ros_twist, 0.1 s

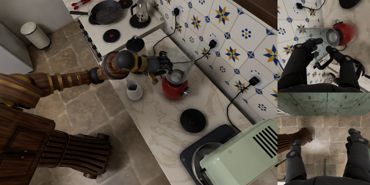R 424 -383 435, 28 33 -90, 76 -65 0, 126, tips 0 -75 145, 23 74 147, 0 74 147, -23 74 147. L 648 502 331, 60 37 -71, -62 -34 -71, 23, tips 0 15 144, 23 -11 145, 0 -25 147, -23 -21 146. Camera 702 108 968, -22 37 -91, 96 24 -13

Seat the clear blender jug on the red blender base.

right_twist: {linear: {x: 0.000, y: 0.000, z: 0.000}, angular: {x: 0.00, y: 0.00, z: 0.00}}
right_gripper: {position: 0.126}
right_thumb: {thumb_x: 0.000, thumb_y: 0.000, thumb_z: 0.000}
right_index: {index_x: 0.000, index_y: 0.000, index_z: 0.000}
right_middle: {middle_x: 0.000, middle_y: 0.000, middle_z: 0.000}
right_ring: {ring_x: 0.000, ring_y: 0.000, ring_z: 0.000}
left_twist: {linear: {x: 0.000, y: 0.000, z: 0.000}, angular: {x: 0.00, y: 0.00, z: 0.00}}
left_gripper: {position: 0.020}
left_thumb: {thumb_x: 0.000, thumb_y: 0.000, thumb_z: 0.000}
left_index: {index_x: 0.000, index_y: -0.021, index_z: 0.010}
left_middle: {middle_x: 0.000, middle_y: 0.027, middle_z: -0.003}
left_ring: {ring_x: 0.000, ring_y: 0.000, ring_z: 0.000}
